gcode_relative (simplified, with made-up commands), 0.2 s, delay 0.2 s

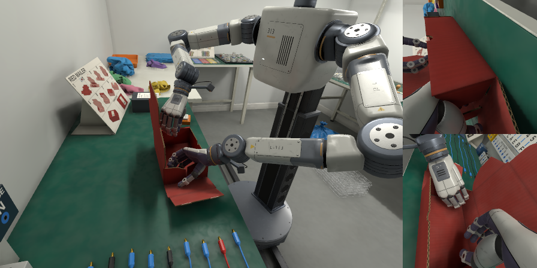R 505 -64 94, 8 -2 -100, 72 69 4, 20, tips 15 29 124, 21 65 125, 4 65 126, -13 65 122, -28 67 109. L 569 98 22, 79 0 -61, 6 100 8, 40, tips 15 -15 124, 21 -70 125, 4 -70 125, -13 -71 121, -28 -72 109. Base. Camera 773 556 496, -45 -73 -52, -87 49 6

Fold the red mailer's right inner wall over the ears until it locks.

T1 G91 G1 X0.4 Y0.3 Z-0.2 A0.0 B-0.1 C-0.2 S19.8
T2 G91 G1 X0.0 Y0.0 Z0.0 A0.0 B0.0 C0.0 S37.1
T2 M100 (thumb) 0.1 -2.0 -0.1
